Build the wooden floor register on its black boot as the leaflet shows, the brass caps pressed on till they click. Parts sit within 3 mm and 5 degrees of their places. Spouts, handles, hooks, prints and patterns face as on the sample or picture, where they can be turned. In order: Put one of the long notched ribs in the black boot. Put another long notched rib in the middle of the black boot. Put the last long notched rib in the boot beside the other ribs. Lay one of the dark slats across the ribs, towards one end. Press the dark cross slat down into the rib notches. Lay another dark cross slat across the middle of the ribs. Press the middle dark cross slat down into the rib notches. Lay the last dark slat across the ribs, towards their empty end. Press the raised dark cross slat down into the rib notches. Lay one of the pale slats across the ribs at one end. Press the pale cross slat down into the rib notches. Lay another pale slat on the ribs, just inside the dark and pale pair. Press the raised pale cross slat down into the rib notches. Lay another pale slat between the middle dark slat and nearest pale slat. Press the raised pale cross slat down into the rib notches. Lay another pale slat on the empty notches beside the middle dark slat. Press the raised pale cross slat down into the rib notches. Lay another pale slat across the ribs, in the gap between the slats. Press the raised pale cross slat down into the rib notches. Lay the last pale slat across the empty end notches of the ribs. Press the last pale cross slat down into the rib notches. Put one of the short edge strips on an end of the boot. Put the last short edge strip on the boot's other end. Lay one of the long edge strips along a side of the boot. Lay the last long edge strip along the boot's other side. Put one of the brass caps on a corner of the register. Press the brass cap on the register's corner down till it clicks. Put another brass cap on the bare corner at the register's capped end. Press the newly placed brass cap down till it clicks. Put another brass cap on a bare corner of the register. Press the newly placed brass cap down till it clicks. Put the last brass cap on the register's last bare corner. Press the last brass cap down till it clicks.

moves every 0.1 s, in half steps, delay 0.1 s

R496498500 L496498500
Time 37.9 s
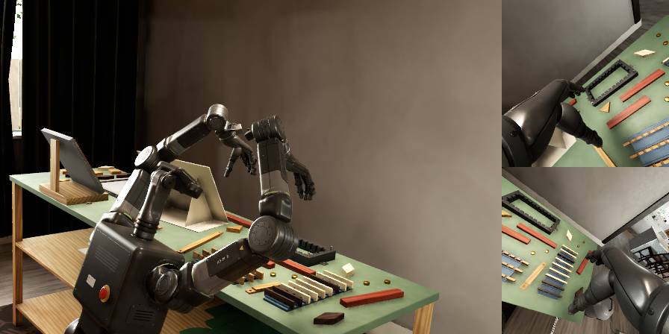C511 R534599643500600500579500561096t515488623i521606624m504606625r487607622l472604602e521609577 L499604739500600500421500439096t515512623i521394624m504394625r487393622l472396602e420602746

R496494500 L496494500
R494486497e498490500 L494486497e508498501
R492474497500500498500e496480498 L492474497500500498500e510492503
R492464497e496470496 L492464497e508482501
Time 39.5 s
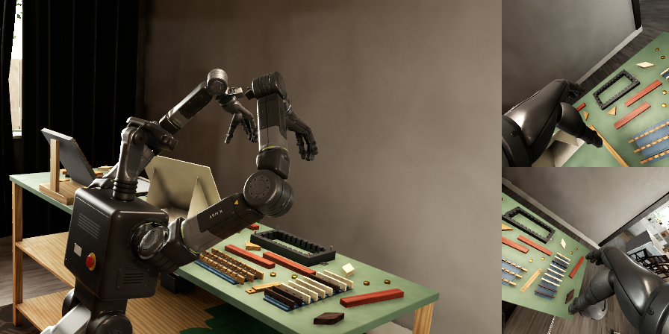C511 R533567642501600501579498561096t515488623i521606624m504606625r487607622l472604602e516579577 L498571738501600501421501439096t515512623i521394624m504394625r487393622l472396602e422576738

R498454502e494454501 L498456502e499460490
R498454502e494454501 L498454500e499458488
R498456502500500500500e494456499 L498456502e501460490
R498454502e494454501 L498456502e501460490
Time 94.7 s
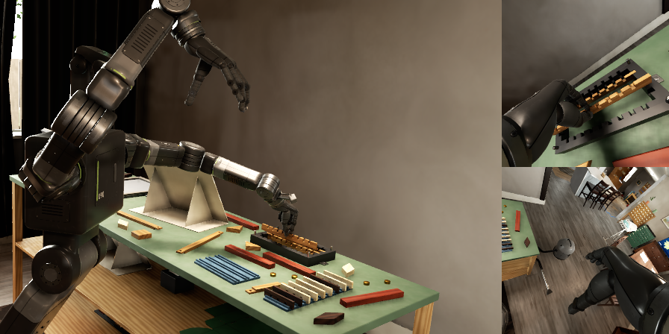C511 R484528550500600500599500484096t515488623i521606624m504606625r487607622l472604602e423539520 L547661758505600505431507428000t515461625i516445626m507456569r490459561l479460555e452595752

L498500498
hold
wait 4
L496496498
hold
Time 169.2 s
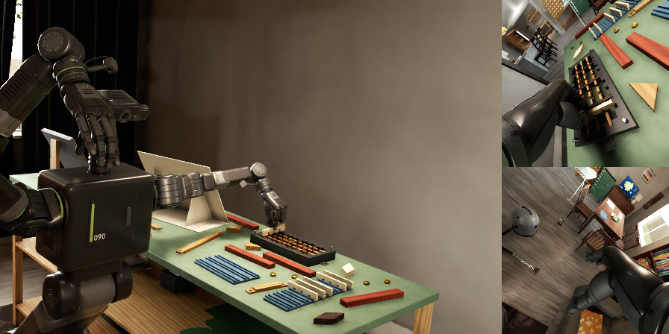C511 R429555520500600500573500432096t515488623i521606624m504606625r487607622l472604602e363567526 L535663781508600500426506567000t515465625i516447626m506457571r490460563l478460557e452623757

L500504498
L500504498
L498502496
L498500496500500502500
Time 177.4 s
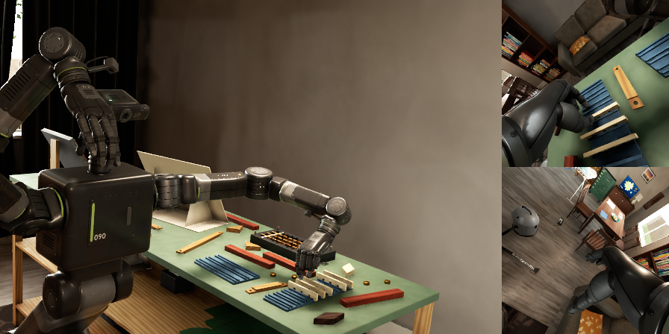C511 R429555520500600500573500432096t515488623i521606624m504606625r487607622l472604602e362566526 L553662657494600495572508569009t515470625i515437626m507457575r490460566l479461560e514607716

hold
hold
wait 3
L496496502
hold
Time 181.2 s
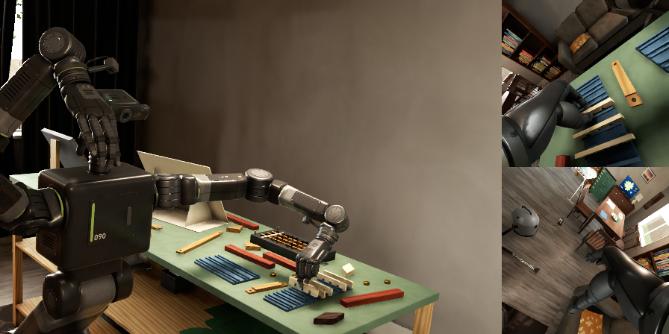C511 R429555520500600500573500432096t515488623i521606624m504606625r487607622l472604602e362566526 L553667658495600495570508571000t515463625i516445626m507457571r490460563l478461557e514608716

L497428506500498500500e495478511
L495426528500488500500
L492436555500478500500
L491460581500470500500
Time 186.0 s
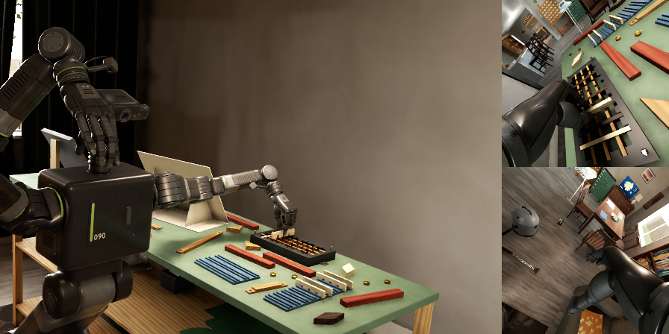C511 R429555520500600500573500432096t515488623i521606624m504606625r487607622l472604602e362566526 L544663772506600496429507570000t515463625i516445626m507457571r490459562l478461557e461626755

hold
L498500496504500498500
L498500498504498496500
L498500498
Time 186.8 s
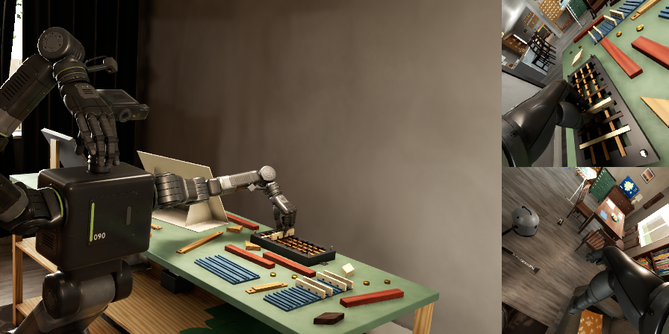C511 R429554520500600500573500432096t515488623i521606624m504606625r487607622l472604602e362566526 L544665772508600499429506570000t515463625i516445626m507457571r490459562l478461557e458627756

L498502496
L498502496500500502500
L498502498497500506500
L502502498493500507500
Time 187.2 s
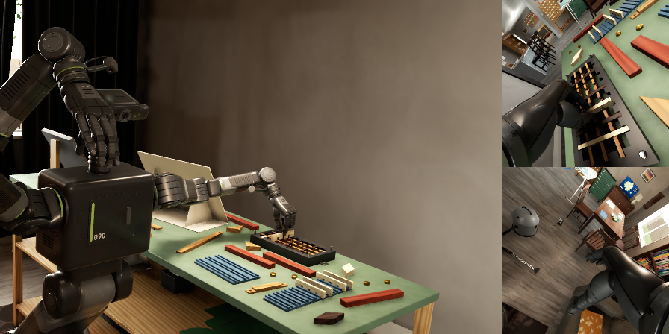C511 R429555520500600500573500432096t515488623i521606624m504606625r487607622l472604602e362566526 L543666771507600499429506570000t515463625i516445626m507457571r490459562l478461557e459627755

L502504500
L502502498
L500502498
L500502498
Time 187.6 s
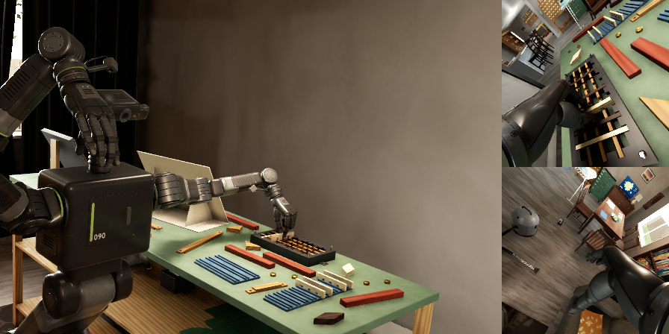C511 R429555520500600500573500432096t515488623i521606624m504606625r487607622l472604602e362566526 L543666772504600496428506570000t515463625i516445626m507457571r490459562l478461557e461627755

hold
hold
L500498496
hold
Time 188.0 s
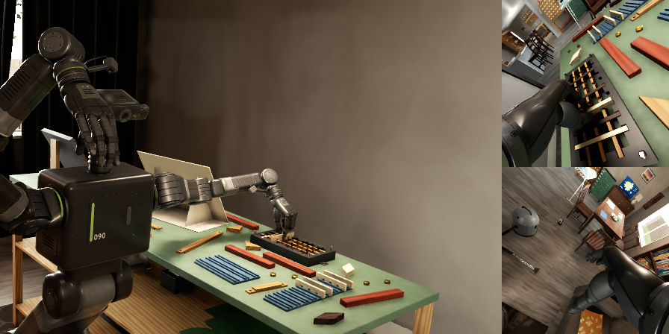C511 R429555520500600500573500432096t515488623i521606624m504606625r487607622l472604602e362566526 L544667772504600496428506570000t515463625i516445626m507457571r490459562l478461557e461627755

Lt501496499i500502499
L500498498t500499500i500501500
Lt500501500i500499500
Li500499500
Lt500502500i500498500
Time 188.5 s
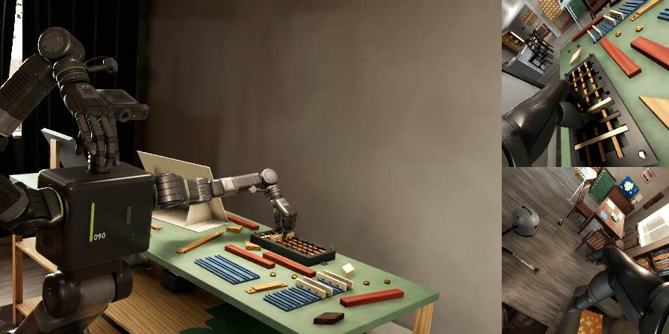C511 R429555520500600500573500432096t515488623i521606624m504606625r487607622l472604602e362566526 L544667772504600496428506570000t515464625i516444626m507457571r490459562l478461557e461627755

Lt500503500i500497500
Lt500505500i499494500m500500501r500500501
Li499494499m500500502r500500502l500500502
Lt500503499
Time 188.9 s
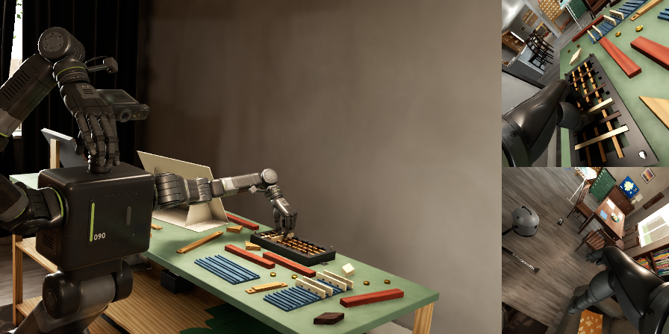C511 R429555520500600500573500432096t515488623i521606624m504606625r487607622l472604602e362566526 L544667772504600496428506570005t515468625i516440626m507457571r490459563l478461557e461627755

Lm500500502r500500502
Ll501500501
Lr500501501
Lm500500501r500501501
hold
L500494496
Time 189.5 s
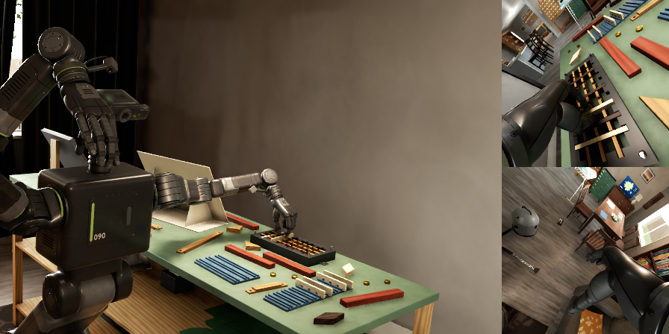C511 R429555520500600500573500432096t515488623i521606624m504606625r487607622l472604602e362566526 L544667772504600496428506570008t515470624i515437625m507457574r490460566l479461559e461627755

L500482496
L500468496
L505468494496500498500
L509478491495500493500
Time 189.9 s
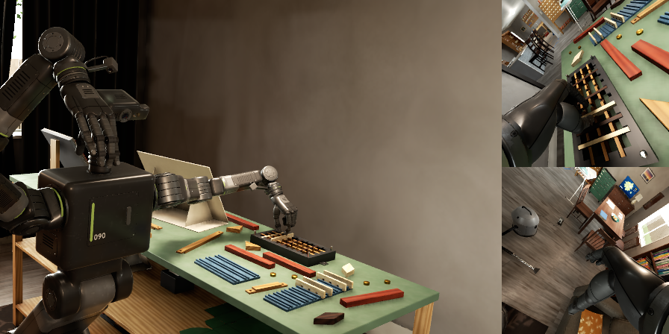C511 R429554520500600500573500432096t515488623i521606624m504606625r487607622l472604602e362566526 L544663771505600495428507569008t515470624i515437625m507457574r490460566l479461559e461626755

L512490487491500491500
L512498487491500491500
L507510491495500493500
L503518492
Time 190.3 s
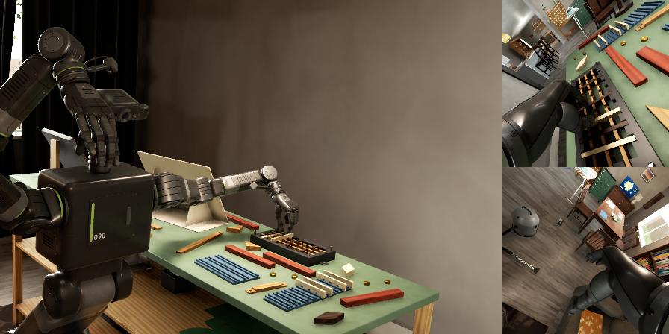C511 R429555520500600500573500432096t515488623i521606624m504606625r487607622l472604602e362566526 L546662769511599490429515569008t515470624i515437625m507457574r490460566l479461559e461628755

L500522496
L500522496
L500522498498500500500
L500526498
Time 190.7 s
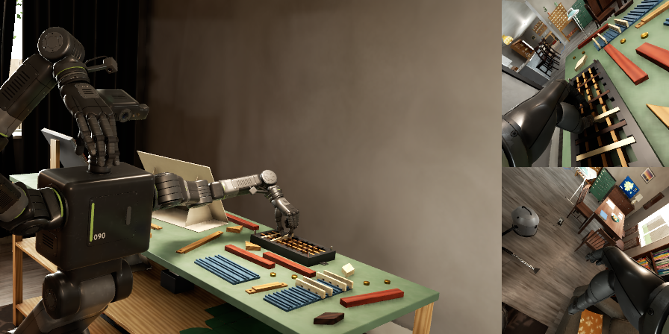C511 R428554520500600500573500432096t515488623i521606624m504606625r487607622l472604602e362566526 L546666769512599489429516569008t515470624i515437625m507457574r490460566l479461559e461630754

hold
L502524498t501501501
L504512498500500500500t501501501
hold
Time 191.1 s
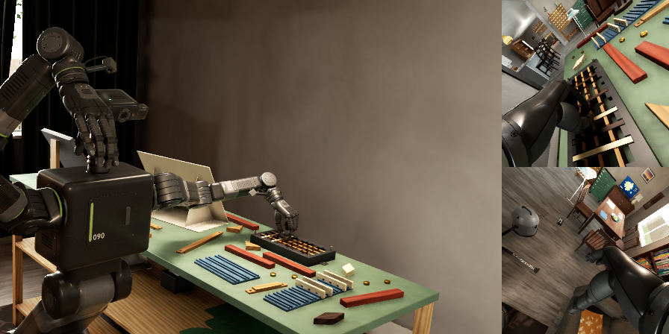C511 R429555520500600500573500432096t515488623i521606624m504606625r487607622l472604602e363566526 L546668769511599489429515569006t515467623i515437625m507457574r490460566l479461559e462630754

L500510500t500504502
hold
L498496502t499506502
L498482502t499507502
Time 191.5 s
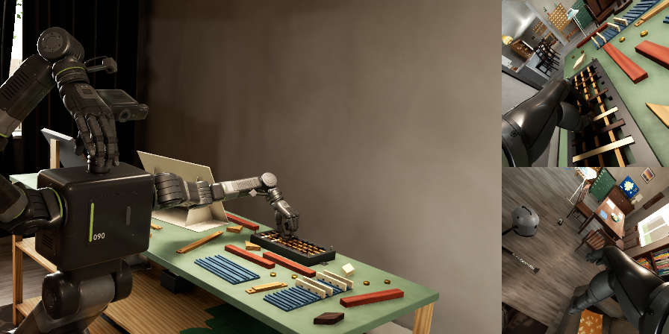C511 R429555520500600500573500432096t515488623i521606624m504606625r487607622l472604602e362566526 L546668769511599489429515569004t516466624i515437625m507457574r490460566l479461559e462630754

L500458500t499508502
L500434496t500503500
L503428476500508500500t500499499
L506436450502520500500t500497499
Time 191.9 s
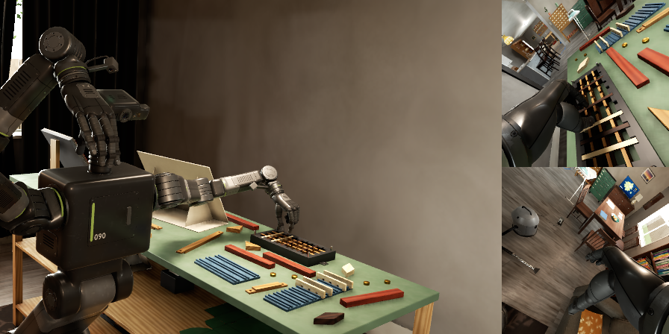C511 R429554520500600500573500432096t515488623i521606624m504606625r487607622l472604602e362566526 L546659769511599489429516569011t515472625i515437625m507457574r490460566l479461559e462628755

L510458429502530500500
L511482419502534500500
L512496415502536500500
L512498413502538500500
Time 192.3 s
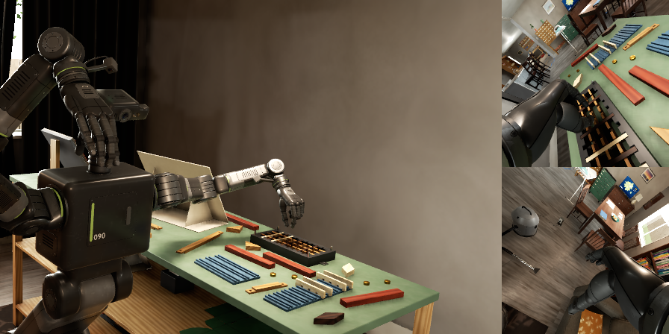C511 R429555520500600500573500432096t515488623i521606624m504606625r487607622l472604602e362566526 L548653753508599488448514584008t515470625i515437625m507457574r490460566l479461559e466625754

L510498413502538500500
L510498411502538500500
L512498413502536500500
L512498411502538500500
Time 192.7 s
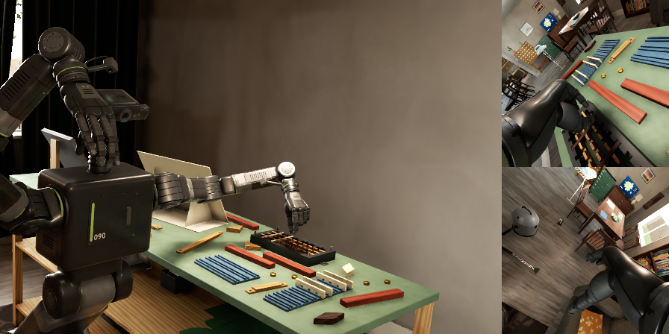C511 R429555520500600500573500432096t515488623i521606624m504606625r487607622l472604602e362566526 L551653736505599488472512595008t515470625i515437625m507457574r490460566l479461559e472624752

L512498413502538500500
L512498413500536500500
L512496413500536500500
L510496411502538500500
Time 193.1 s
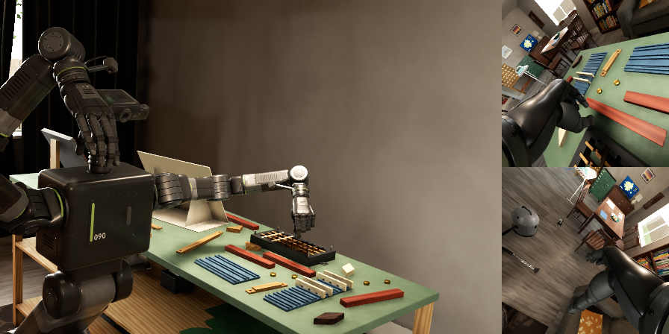C511 R429555520500600500573500432096t515488623i521606624m504606625r487607622l472604602e362566526 L553653718502599488498512599008t515470625i515437625m507457574r490460566l479461559e480620749

L510498413502538500500
L510498413502538500500
L512498413502536500500
L510498413502536500500
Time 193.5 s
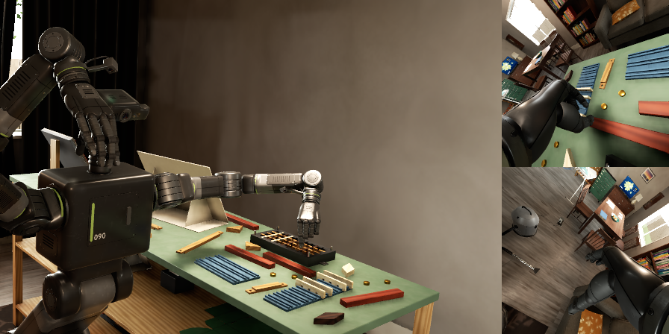C511 R429555520500600500573500432096t515488623i521606624m504606625r487607622l472604602e362566526 L555653700499600490525510596008t515470625i515437625m507457574r490460566l479461559e491615742

L510498415502536500500
L510498415502536500500
L510498413502536500500
L510498413500538498500
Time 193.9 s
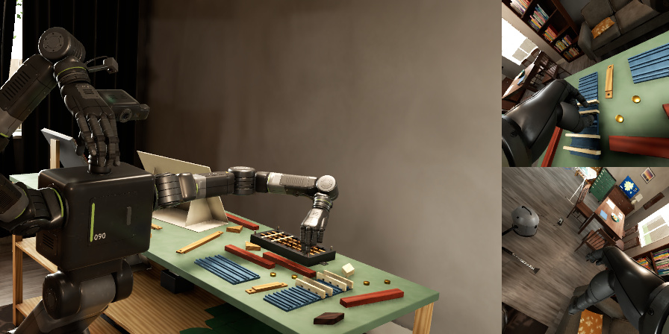C511 R429555520500600500573500432096t515488623i521606624m504606625r487607622l472604602e362566526 L557653683496600493548508587008t515470625i515437625m507457574r490460566l479461559e503608731

L510498415500538498500
L509502417502536500500
L508518430502528500500
L506538448502520500500e530494445
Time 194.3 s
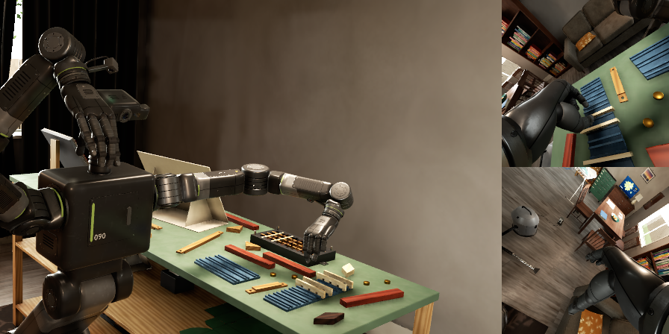C511 R429555519500600500573500432096t515488623i521606624m504606625r487607622l472604602e362566526 L559654667494600495568508573008t515470625i515437625m507457574r490460566l479461559e513604717

L501542474500512500500e516500468
L499530490
L498518500
L498508500
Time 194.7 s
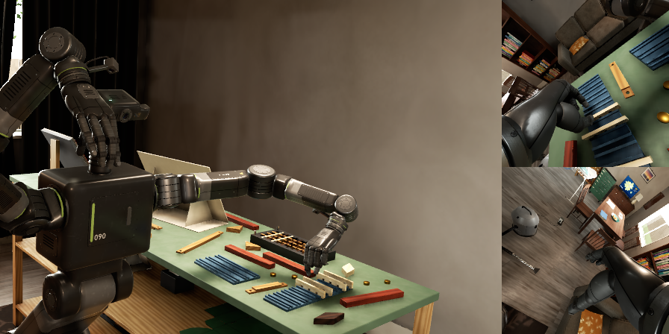C511 R429555520500600500573500432096t515488623i521606624m504606625r487607622l472604602e362566526 L560662663494600495572508569008t515470625i515437625m507457574r490460566l479461559e516605712

L498502500500500498500
hold
L496498500
hold
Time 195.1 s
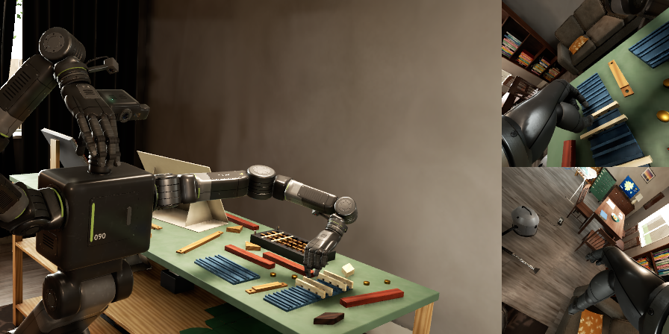C511 R429555520500600500573500432096t515488623i521606624m504606625r487607622l472604602e362566526 L560662663495600495572507569008t515470625i515437625m507457574r490460566l479461559e516605712

L498498500
hold
hold
L496506500500498500500
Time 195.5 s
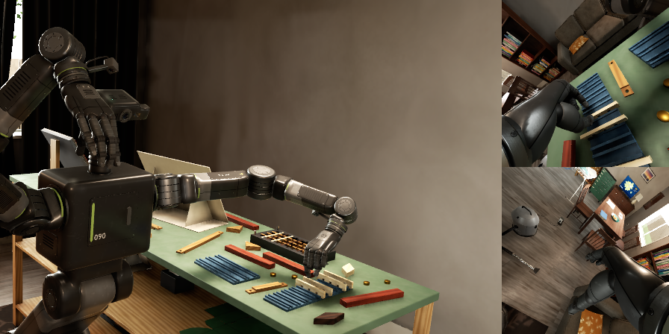C511 R429555520500600500573500432096t515488623i521606624m504606625r487607622l472604602e362566526 L560663663495600495572507569008t515470625i515437625m507457574r490460566l479461559e516605712

L494518499
L494528501500496500500
L496530502
L498528502
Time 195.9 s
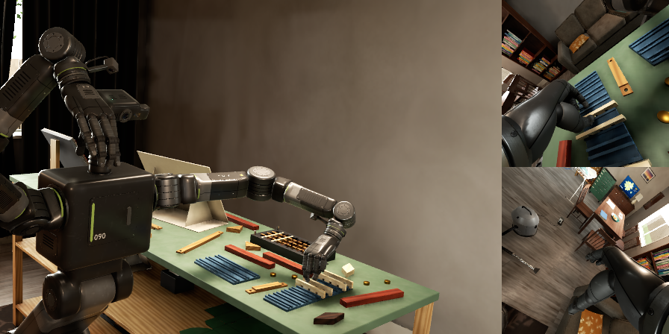C511 R429555520500600500573500432096t515488623i521606624m504606625r487607622l472604602e362566526 L559668663494600495571508570008t515470625i515437625m507457574r490460566l479461559e515607713

L498524500
L498514498
hold
hold
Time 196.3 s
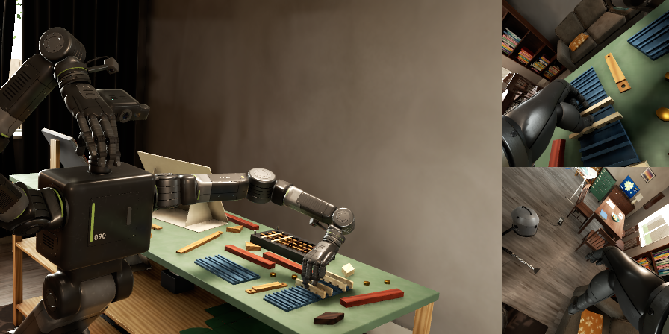C511 R429555520500600500573500432096t515488623i521606624m504606625r487607622l472604602e362566526 L559672663494600495571507570008t515470625i515437625m507457574r490460566l479461559e516608712

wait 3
L496498502
hold
L496496502
hold
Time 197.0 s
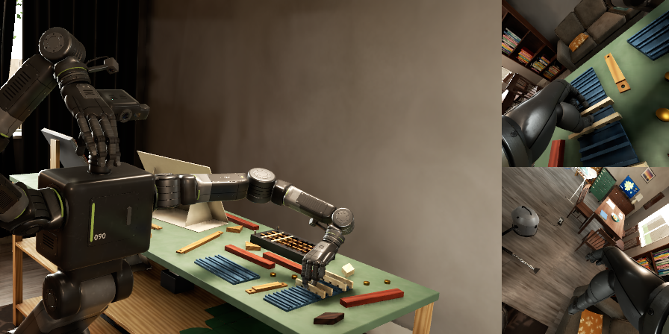C511 R429555520500600500573500432096t515488623i521606624m504606625r487607622l472604602e362566526 L559672664495600495571507570008t515470625i515437625m507457574r490460566l479461559e516608713

hold
Lt500499500
Lt500495500i500504501
Lt500495500
Lt500495500i500505500
Lt500495500i501507500
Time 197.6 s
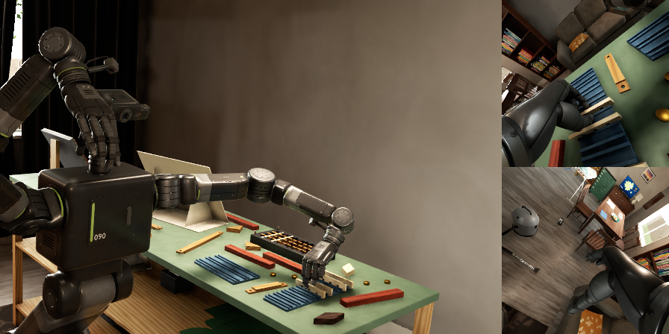C511 R429555520500600500573500432096t515488623i521606624m504606625r487607622l472604602e362566526 L559671664495600495571507570003t515466625i515440626m507457574r490460566l479461559e515608713

Lt500495500i501507500
Lt500495500i501507500
Lt500498499i501505498
Lt501497498i501505498m500500498r500500499l500500499
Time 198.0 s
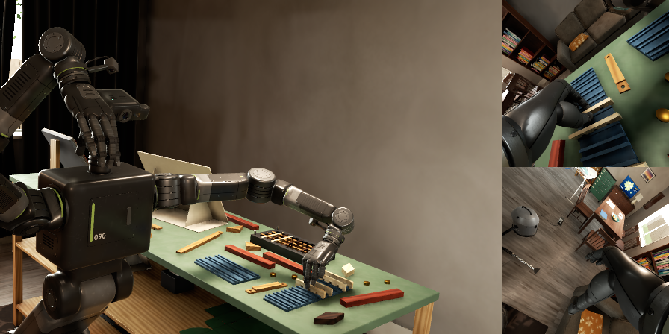C511 R429555520500600500573500432096t515488623i521606624m504606625r487607622l472604602e362566526 L559671664495600495571507570000t515463625i516444627m507457574r490460566l479461559e515608713

Lm500500497r500499498l500500498
hold
Lt500496499m500500498r500500498
hold
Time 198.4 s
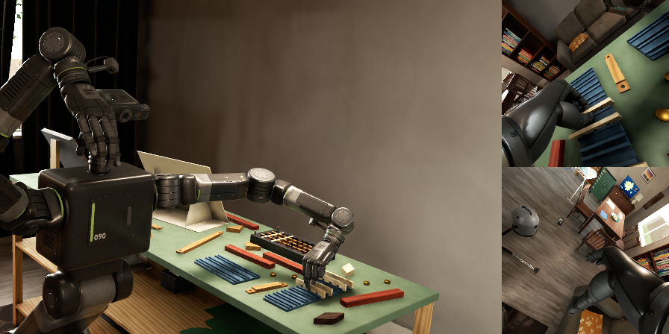C511 R429555520500600500573500432096t515488623i521606624m504606625r487607622l472604602e362566526 L559671664495600495571507570000t515463624i516445626m507457571r490459564l479461557e515608713

hold
L498488500
L498478500
L498466500
L498458500
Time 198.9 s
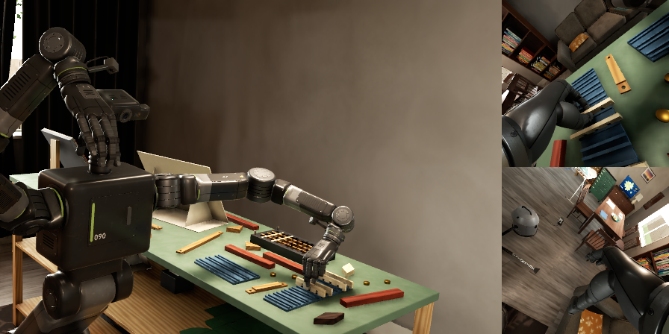C511 R429555520500600500573500432096t515488623i521606624m504606625r487607622l472604602e362566526 L559669664495600495571507570000t515463624i516445626m507456571r490460563l479461557e515607713

L498444500
L496428500e497478508
L496424520500490500500e485482526
L493432545500480500500e473494545
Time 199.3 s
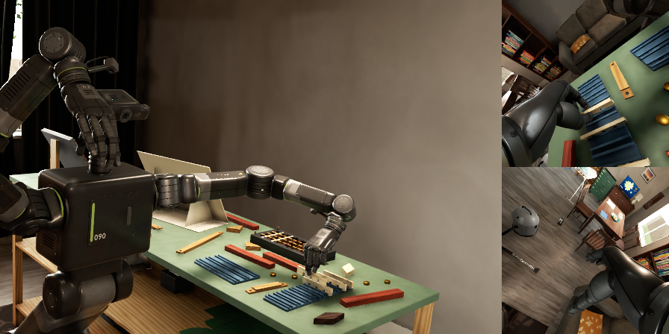C511 R429555520500600500573500432096t515488623i521606624m504606625r487607622l472604602e363566526 L559657664495600495570507571000t515463624i516445626m507456571r490460563l479461557e514604716

L490454569500470500500e460510566
L487478579500466500500e454520571
L488494585500462502500
L488498585500462502500
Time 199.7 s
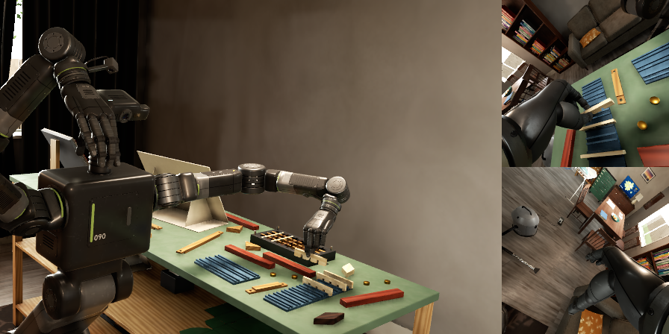C511 R429555520500600500573500432096t515488623i521606624m504606625r487607622l472604602e363566526 L557650678496600494554508584000t515463624i516445626m507456571r490460563l479461557e504607730

L489498583500464500500
L489498583502464500500
L489498583502464500500e447538542
L489498583500464500500
